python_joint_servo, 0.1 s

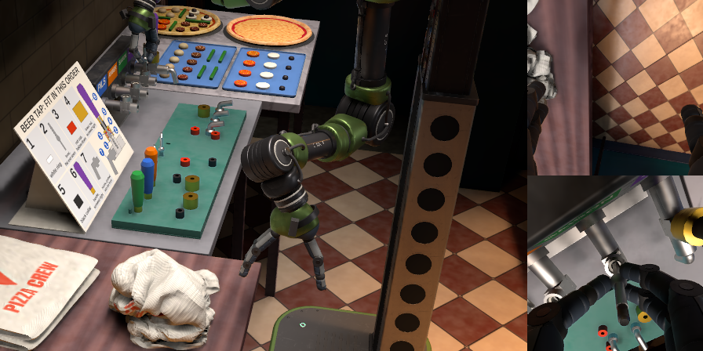R joints 18 42 50 37 -87 97, 698 -360 156, -2 -5 -100, -43 -90 5, 7, tips 0 -12 145, 12 13 147, -12 11 146. L joints 60 -13 115 -36 -110 -66, 183 516 103, 10 17 -98, -100 -1 -10, 126, tips 0 75 145, 12 -74 147, -12 -74 147. Torso joints 749. Base. Camera 107 1697 994, 9 -86 -50, -99 -14 6
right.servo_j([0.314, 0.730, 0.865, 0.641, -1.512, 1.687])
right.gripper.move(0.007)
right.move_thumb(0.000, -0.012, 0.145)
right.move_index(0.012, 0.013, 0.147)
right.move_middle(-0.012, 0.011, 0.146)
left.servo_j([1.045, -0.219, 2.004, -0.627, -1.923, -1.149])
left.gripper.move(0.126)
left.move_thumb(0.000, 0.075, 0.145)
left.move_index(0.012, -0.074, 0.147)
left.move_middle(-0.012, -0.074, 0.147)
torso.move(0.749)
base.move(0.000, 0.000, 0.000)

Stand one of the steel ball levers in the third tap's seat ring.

right.servo_j([0.314, 0.737, 0.817, 0.642, -1.479, 1.663])
right.gripper.move(0.000)
right.move_thumb(0.000, -0.007, 0.143)
right.move_index(0.012, 0.008, 0.145)
right.move_middle(-0.012, 0.008, 0.145)
